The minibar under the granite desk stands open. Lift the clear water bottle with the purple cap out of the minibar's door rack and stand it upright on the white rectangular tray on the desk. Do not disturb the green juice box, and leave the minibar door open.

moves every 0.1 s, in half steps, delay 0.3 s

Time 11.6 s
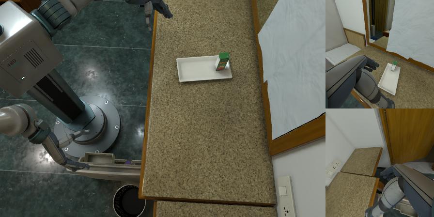C568 R440682288575561524497539408093t515490622i521603619m504605623r487605619l472601598e321629284 L501677415538578450432488428093t515510622i521397619m504395623r487394619l472398598e432690481

hold
L496506493500502502500
L490518481500506508500t500499500i500501500m500501500r500501500l500501500
L481534465501512515500
L473550449499518520500r500501500
L465558438501520523500t500496501i500501501m500501500r500501500
L461562431500518525500t500491501i500503501m500502500r500501500l500500501
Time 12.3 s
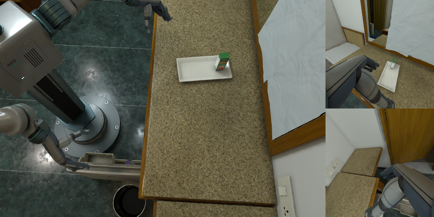C568 R440682288576561524497539408093t515490622i521603619m504605623r487605619l472601598e321629284 L499679412534579449430485430093t515509622i521397619m504396623r487395619l472399599e432690481

L459564431500516525500t500497500i500501500m500501500r500501500
L459564431501514523500t500493501i500503501m500503501r500502500l500501501
L457566430503512521500t500501500i500498500m500501500
L456566432504510519500t500496500i500501500m500502500r500502500l500502501
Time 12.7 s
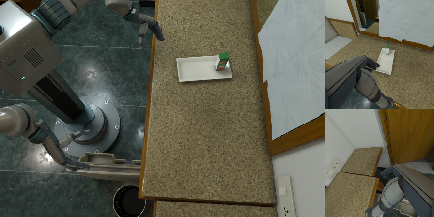C568 R440682288575561524497539408093t515490622i521603619m504605623r487605619l472601598e321629284 L491692399513584447425473440090t515503623i521400620m504397623r488396619l472399599e435688480

L454566434502508517500t500501500i500499500m500499500r500501500
L454566434501506515500t500495500i500502501m500501500r500501500
L453566436502504511500t500504499i500501501r500501500
L453568438502504509500t500502500i500499500m500500499r500502500l500501501
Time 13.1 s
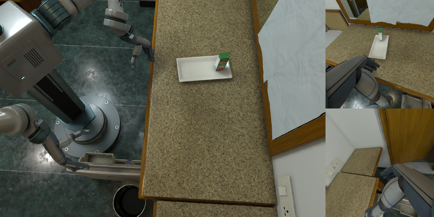C568 R440682288575561524497539408093t515490622i521603619m504605623r487605619l472601598e321629284 L481707384495586448425463445086t515501623i521400620m504399623r488399620l472401600e441682477

L452570440503504507500t500495500i500502501m500503500
L452574442501504504500t500502499i500501500m500499500r500502500
L453578446498506500500t500495500i500504501m500502500l500501501
L455580448497508497500t500502499i500501500m500501500r500502500l500502501
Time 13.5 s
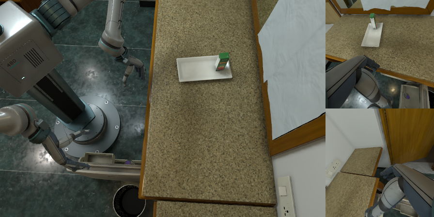C568 R440682288575561524497539408093t515490622i521603619m504605623r487605619l472601598e321629284 L470722371487586450427458446087t515502623i521400620m504399623r488401620l472402600e450669469

L456582451496512493500t500494500i500503501m500503500
L458586453496514491500t500501499i500501500m500504500r500502500l500502501
L461590454494518488500t500501500
L467592457493520486500t500499500i500499500m500501500r500502500e527536410
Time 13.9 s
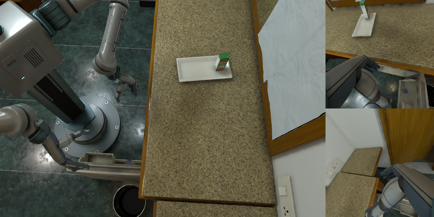C568 R440682288575561524497539408093t515490622i521603619m504605623r487605619l472601598e321629284 L460739360485586451424458450082t515499622i521403621m504401623r488403620l472404601e460658452

L470594460491522484500t500492500i500503500m500502500e520550412
L475596459492524482500t500497500i500502500r500502500l500501501e516556415
L481596459492526482500t500493500i500505501m500503500
L485596458492528482500t500502500i500502501m500501500
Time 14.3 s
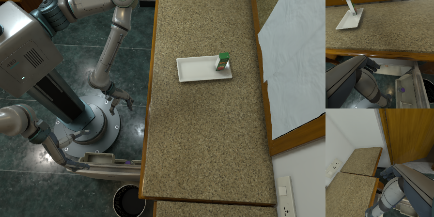C568 R440682287575561524497539408093t515490622i521603619m504605623r487605619l472601598e321629284 L452759351486585450415464462078t515497622i521404621m504404623r488405620l472406602e467660432

L487596458492530482500
L490596457494528482500m500501500r500501500l500501500
L494596455494528482500t500502500l500501501
L498594454496528483500i500501500l500499500
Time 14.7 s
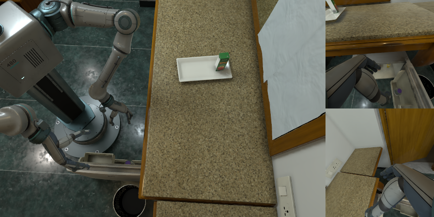C568 R440682287575561524497539408093t515490622i521603619m504605623r487605619l472601598e321629284 L448780342487585448405474481070t515493622i521408622m504407623r488407620l472407603e468673413

L501594453498526483500t500497500i500502500m500501500r500502500l500501501e465578455
L503594451498526481500t500491500i500505501m500503500l500502501e460580462
L505588452498524483500t499500500i500501500m500502500
L505582454499522485500t500503500i500499500
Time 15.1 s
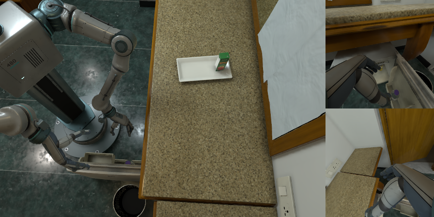C568 R440682288575561524497539408093t515490622i521603619m504605623r487605619l472601598e321629284 L446800332486584448401485502072t515496622i521409622m504408623r488407620l472407603e463689400

L505566462499518487500
L506546473500512490500
L506524485499506494500
L504510493
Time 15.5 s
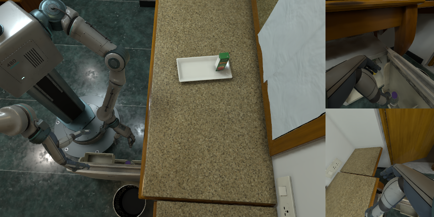C568 R440682288575561524497539408093t515490622i521603619m504605623r487605619l472601598e321629284 L447819323487585450402496519069t515494622i521411623m504410623r488409620l472409604e454705392

L502502499
hold
hold
R500504500 L500502500
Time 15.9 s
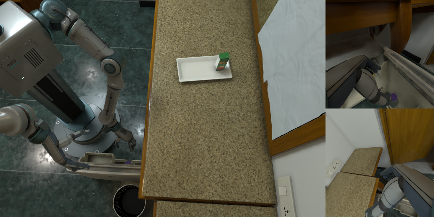C568 R440682288575561524497539408093t515490622i521603619m504605623r487605619l472601598e321629284 L447824320488586450403500523070t515495622i521410623m504410623r488409620l472409604e449711389

R500512500e500512500 L500512500e500512500
R500524500e500526500 L500524500e502524500
R500536500e500538500 L500536500e502536500
R500544500e500542500 L500544500e498544500
R500554500e502544499 L500554500e494552501
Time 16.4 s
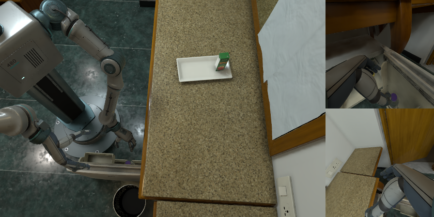C568 R440683288576561524497539408093t515490622i521603619m504605623r487605619l472601598e321630284 L447825320488586450403500523070t515495622i521410623m504410623r488409620l472409604e449712389

R500550500e502544499 L500550500e496548501
R500546500e500542498 L500544500e498544500
R500538500e500540500 L500538498e500538500
R500538500e500540500 L500540500e500540500
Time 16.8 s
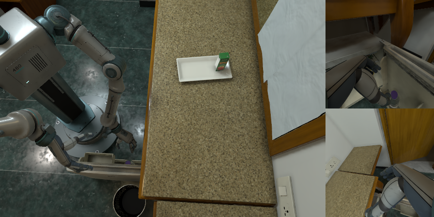C568 R440692288576561524497539408093t515490622i521603619m504605623r487605619l472601598e321639283 L447835320488586450403500523070t515495622i521410623m504410623r488409620l472409604e448721389

R500536500e500540502 L500538500e502538500
R500540500e500542500 L500540500e502540500
R500542500e500542500 L500542500e500540500
R500542500e500540500 L500542500e500540500
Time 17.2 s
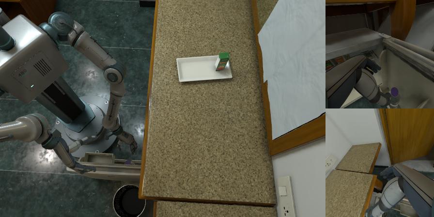C568 R440702288576561524497539408093t515490622i521603619m504605623r487605619l472601598e322648283 L447844320488586450403500523070t515495622i521410623m504410623r488409620l472409604e448730389

R500540500e500540500 L500540500e500540500
R500538500e500540500 L500538500e502538500
R500540500e500540500 L500540500e502540500
R500542500e500542500 L500542500e500542500
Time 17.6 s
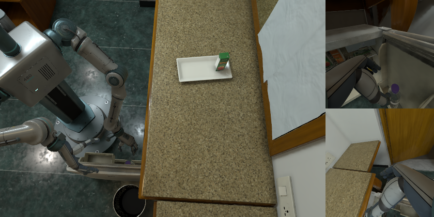C568 R440711287576561524497539408093t515490622i521603619m504605623r487605619l472601598e322656283 L447853320488586450403500523070t515495622i521410623m504410623r488409620l472409604e448739389

R500540500e500542500 L500540500e500540500
R500538500e500540500 L500538500e502538500
R500530500e498538501 L500530500e506532501
R500520500e497530503 L500520500e508522500
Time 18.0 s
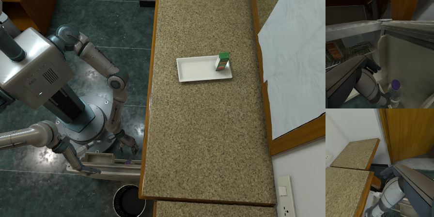C568 R440719287576561524497539408093t515490622i521603619m504605623r487605619l472601598e322665283 L447862320488586450403500523070t515495622i521410623m504410623r488409620l472409604e448748389

L500508500e504510499
hold
hold
hold
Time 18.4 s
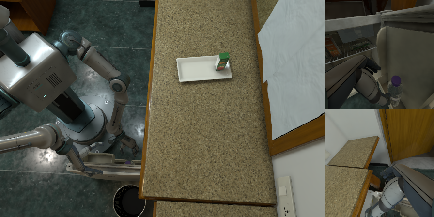C568 R440726288575561524497540408093t515490622i521603619m504605623r487605619l472601598e321673284 L447868320488586450403500523070t515495622i521410623m504410623r488409620l472409604e449755389

hold
L499510487t500498500i500501500r500502500l500502501
L496520474500502500500t500493500i500504501m500502500r500506500l500505502
L493530461t500495500i500505500m500505500r500504500l500504501
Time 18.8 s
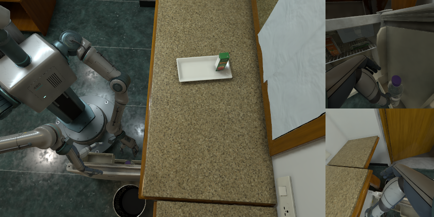C568 R440726287576561524497539408093t515490622i521603619m504605623r487605619l472601598e321673284 L447868320488586450403500523070t515495622i521410623m504410623r488409620l472409604e449755389

L492538455i500505500m500505500r500504500l500504501
L493540457502500499500t500499500i500504500m500505500r500504500l500504501
L495536468t500499500i500505500m500505500r500504500
L495530476t500498500m500505500r500505500l500501500
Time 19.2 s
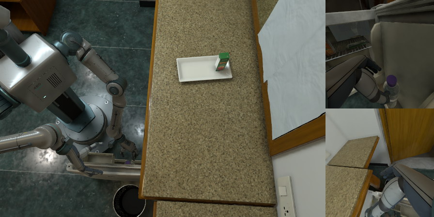C568 R440726288575561524497539408093t515490622i521603619m504605623r487605619l472601598e321673284 L446873313487586450403500524061t515490622i521415623m504413623r488414620l472413605e444759387

L497524485t500497500l500501500
L499512494t500496500
Li500503500m500501500l500501501
L500500500t500490499i500506500m500504500
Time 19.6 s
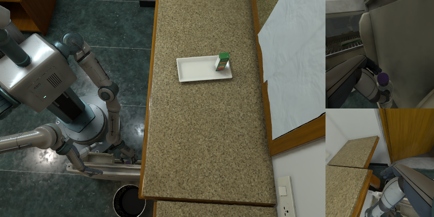C568 R440726287575561524497539408093t515490622i521603619m504605623r487605619l472601598e321673284 L445880307487586451403500525054t515488622i521420623m504419623r488419620l472417606e432767383

Lt500498500i500502500m500501500r500506500l500503501
Lt501490498i500506500m500504500r500507500l500508501
Lt499500500i500505500m500505500l500505501
Lt499500500i500505500r500506500l500504501
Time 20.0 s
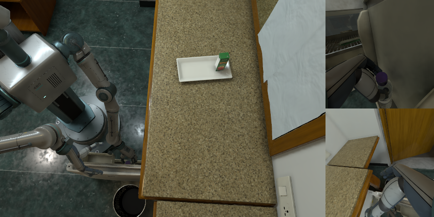C568 R440726287575561524497539408093t515490622i521603619m504605623r487605619l472601598e321673284 L445881306488586451403500524042t515481622i521424623m504422623r488422620l472419606e429769383

Lt499499501i500505500m500505500r499506500l500509500
Lt500497500i500506500m500505500r499506500l500506500
Lt500496500i500501500m500505500r500506500l500505500
Lt500495500i500499500m500505500r500506500l500506500
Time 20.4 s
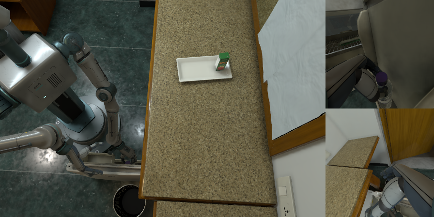C568 R440726287576561524497539408093t515490622i521603619m504605623r487605619l472601598e321673284 L445881306488586451403500524036t515479622i521429623m504427623r488429620l472425608e429769383

Lt500501500m500505500r500506500
Lt500502500m500505500r500506500l500505500
Lt501490498i500508499m500502499r500501500l500501500
Lt502480495i500513498m500504498
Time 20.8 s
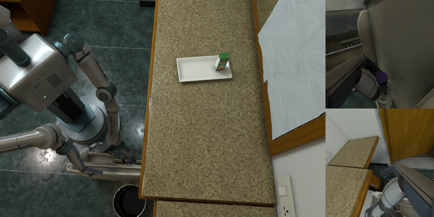C568 R440726287576561524497539408093t515490622i521603619m504605623r487605619l472601598e321673284 L445881306488586451403500524029t515475622i521430623m504433623r487437620l472434608e429769383

Lt502480494
L500496500t502480493i499514496m500506497
L500490500
L502472499t503480493i499516497
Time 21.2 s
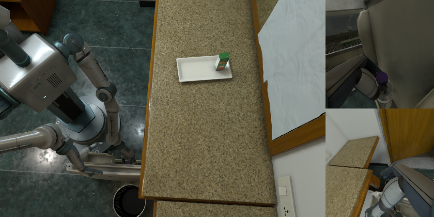C568 R440726287576561524497539408093t515490622i521603619m504605623r487605619l472601598e321673284 L445881306488586451403500524026t515474622i521431623m504434623r487439620l472436608e429769383

L502450499t504477491i499517496m500507497
L500424500t504474489i499519495m500508497
L500410502t505473489e573428503
L500404500m501508497
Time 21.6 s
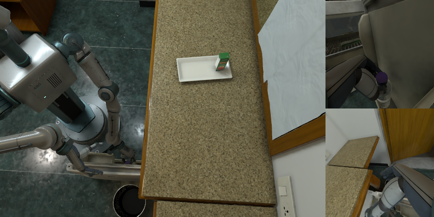C568 R440726287575561524497539408093t515490622i521603619m504605623r487605619l472601598e321673284 L445878306488586451403500524025t514473622i521431623m504434622r487439620l472436608e432767382

L500404502498500501500i500520495
L501414513
L502428525
L501450531
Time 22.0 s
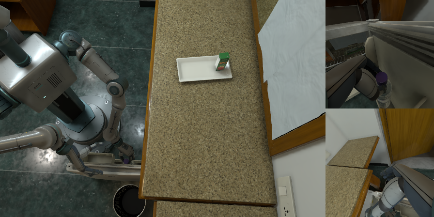C568 R440726287575561524497539408093t515490622i521603619m504605623r487605619l472601598e321673284 L445857307488586450403500524025t514473622i521431623m504435622r487439620l472436608e449748383

L501472529
L500490518
hold
hold
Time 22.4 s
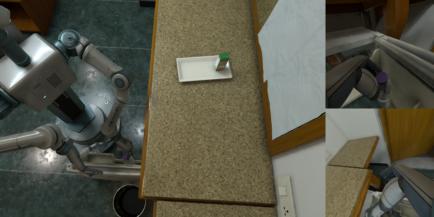C568 R440726287576561524497539408093t515490622i521603619m504605623r487605619l472601598e321673284 L445846313488586450403500524025t514472622i522431623m504435622r487439620l472436608e456738386

hold
L503482505
L504464509500496500500
L506444512500494500500
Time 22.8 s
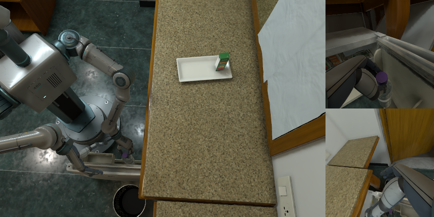C568 R440726287575561524497539408093t515490622i521603619m504605623r487605619l472601598e321673284 L445846314487586450403500524025t514472622i522431623m504435622r487439620l472436608e457738387

L505430515500494500500e521450517
L506412520500492500500e523436524
L507398522500490500500e522428530
L509392525500490500500
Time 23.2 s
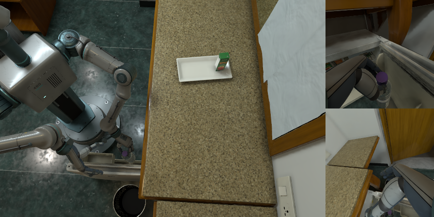C568 R440726287575561524497539408093t515490622i521603619m504605623r487605619l472601598e321673284 L446837316489586450402500521025t514472622i522431623m504435622r487439620l472436608e459732388

L509390525500490500500
L508392527500488500500
L509392525500488500500
L509392525500488498500e500430551
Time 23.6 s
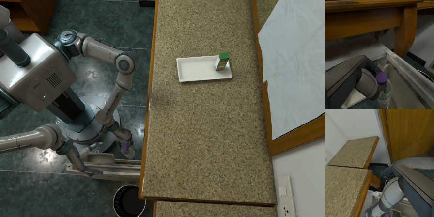C568 R440726287576561524497540408093t515490622i521603619m504605623r487605619l472601598e321673284 L448816321493586449401500514025t514472622i522431623m504435622r487439620l472436608e464717395

L509392525500490498500e495434558
L509392525500490500500
L509388525500488500500
L509390525500488500500
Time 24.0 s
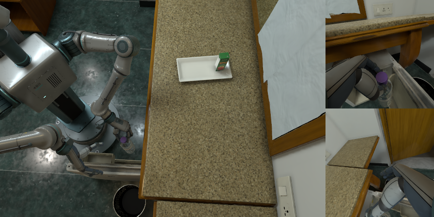C568 R440726287575561524497540408093t515490622i521603619m504605623r487605619l472601598e321673284 L450794326498586449400500505025t514472621i522431623m504435622r487439620l472436608e465700404

L509390525500488500500t506473489m501507498
L511390525500490500500
L511392525500490500500e477470571
L509390525500488500500
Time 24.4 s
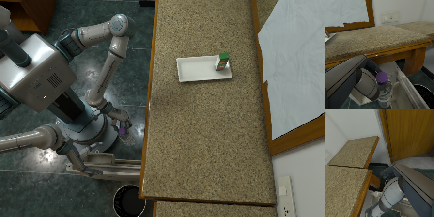C568 R440726287576561524497539408093t515490622i521603619m504605623r487605619l472601598e321674284 L452770332502586449400500496024t514472621i522431623m504435622r487439620l472436608e462687418

L509392525500488500500
L509388523500488500500
L511390523500488500500
L511392525500488498500
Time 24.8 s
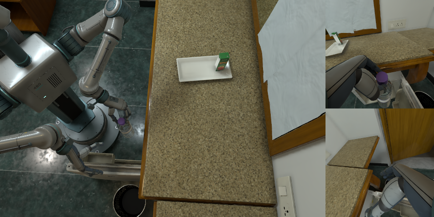C568 R440726287575561524497539408093t515490622i521603619m504605623r487605619l472601598e321673284 L454748337506586449401500488025t515472622i522431623m504435623r487439620l472436608e457679433

L512390527499488498500e479494536
L517394531500488500500e493510529
L527400535500486500500e503518523
L540410542500482500500e503518523
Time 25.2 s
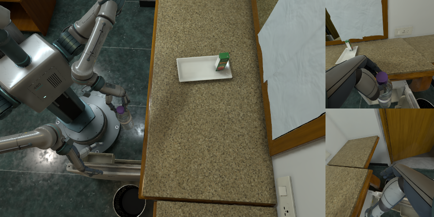C568 R440726287576561524497540408093t515490622i521603619m504605623r487605619l472601598e321673284 L457722343511586450402501479025t515472622i522431623m504435623r487439620l472436608e449674445

L552420551500480500500e501520523
L563436558500478500500e505526524
L574452562500476498500e502524525
L584470565500474498500e504530526
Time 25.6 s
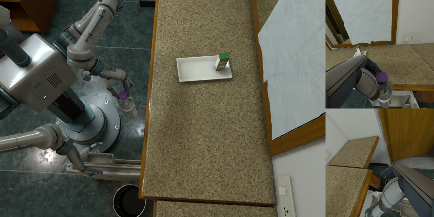C568 R440726287575561524497540408093t515490622i521603619m504605623r487605619l472601598e321673284 L464704351516586452405500469025t515472622i522431623m504435623r487439620l472436608e450677450

L587484566500474498500
L590496564500474498500
L588498564500476498500e504532519
L587500566500476498500e507534516
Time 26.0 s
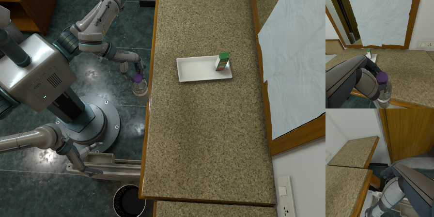C568 R440726287575561524497539408093t515490622i521603619m504605623r487605619l472601598e321673284 L480696364524586455412500453025t515472622i522431623m504435623r487439620l472436608e450683455

L589502566500474498500
L592500564500474498500
L588500564500474498500t504473489i498521494
L588500564500474498500
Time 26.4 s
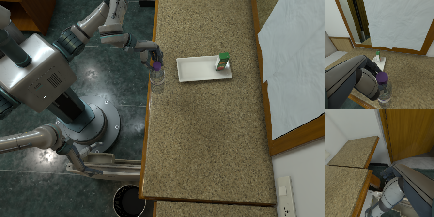C568 R440726287576561524497539408093t515490622i521603619m504605623r487605619l472601598e321673284 L499696378531586459421499439025t515472622i522431623m504435623r487439620l472436608e451690460

L588500564502476499500
L586500563502476499500
L586500563500476498500
L582502560501478496500
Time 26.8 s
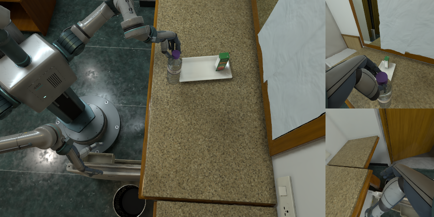C568 R440726287575561524497539408093t515490622i521603619m504605623r487605619l472601598e321673284 L518696392538586466434499425025t515473622i520431623m504435623r487439620l472436608e451693462

L575506556500480498500
L561512545500482498500
L546520531500486498500
L527522518
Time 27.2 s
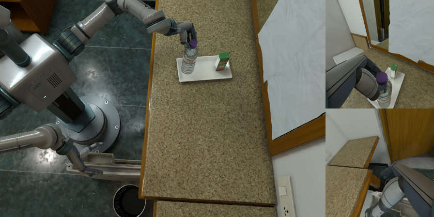C568 R440726287575561524497539408093t515490622i521603619m504605623r487605619l472601598e321673284 L536697406543586473447500415025t515473622i520431623m504435623r487439620l472436608e452693460

L510520509500496498500
L501512502
hold
hold
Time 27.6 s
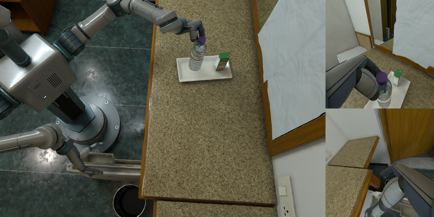C568 R440726287575561524497539408093t515490622i521603619m504605623r487605619l472601598e321673284 L545702412545586476454500411025t515473622i520431623m504435623r487439620l472436608e454694458

hold
hold
hold
L498494500
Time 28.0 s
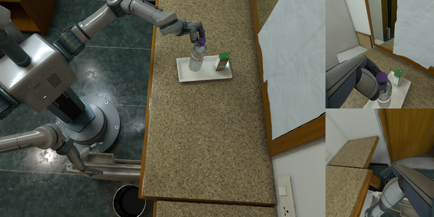C568 R440726287575561524497539408093t515490622i521603619m504605623r487605619l472601598e321673284 L546704412546586476455500411025t515473622i520431623m504435623r487439620l472436608e454695459

hold
hold
hold
L496498499
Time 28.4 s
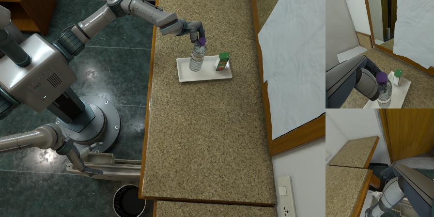C568 R440726287575561524497539408093t515490622i521603619m504605623r487605619l472601598e321673284 L546703412546586476454500411025t515473622i520431623m504435623r487439620l472436608e454694459

L496502499
L498506500
L500508502t503473489m500506498
L500508502
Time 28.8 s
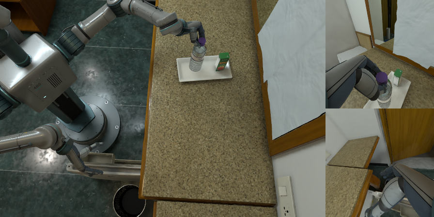C568 R440726287575561524497539408093t515490622i521603619m504605623r487605619l472601598e321673284 L545704412546586476454500411025t515473622i520431623m504435623r487439620l472436608e454694459

L498508500
L498508500
L498508500
L498506500
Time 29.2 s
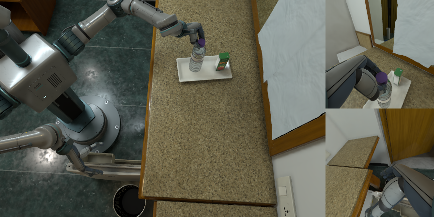C568 R440726288575561524497539408093t515490622i521603619m504605623r487605619l472601598e321673284 L545706412546586476454500411025t514472622i520431623m504434623r487439620l472436608e454696459

L498506500
L498508500
L498508501
L498496500
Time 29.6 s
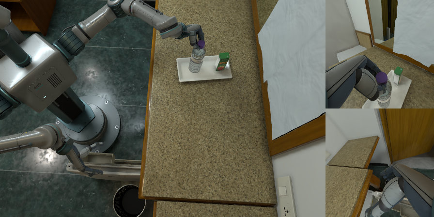C568 R440726288575561524497539408093t515490622i521603619m504605623r487605619l472601598e321673284 L545709412546586476454500411025t513472622i520431623m504434623r487439620l472436608e454697460

hold
hold
hold
L498496501
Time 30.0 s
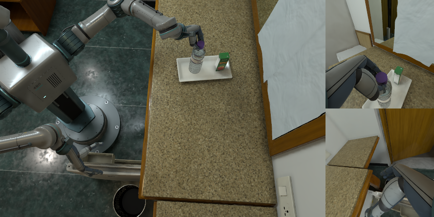C568 R440726288575561524497539408093t515490622i521603619m504605623r487605619l472601598e321673284 L545709412546586476454500411025t513472622i520431623m504434623r487439620l472436608e454697460

hold
hold
L498498500
L498500500
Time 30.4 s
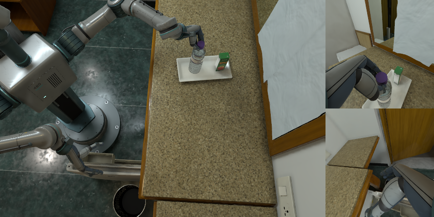C568 R440726288575561524497539408093t515490622i521603619m504605623r487605619l472601598e321673284 L545709412546586476454500411025t513472622i520431623m504434623r487439620l472436608e454697460

hold
hold
L500502500t503483495i501513498m500504499
Lt501497500i500502500m500501500
